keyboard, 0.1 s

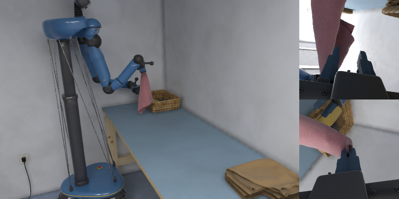R -66 366 2148, 13 52 84, -18 -82 54, 3. L -95 589 2303, 54 15 -83, 84 0 54, 36. Base. Camera 788, -1 28 96, 100 5 0

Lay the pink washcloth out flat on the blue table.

R> x3 L> d1 r1 s2
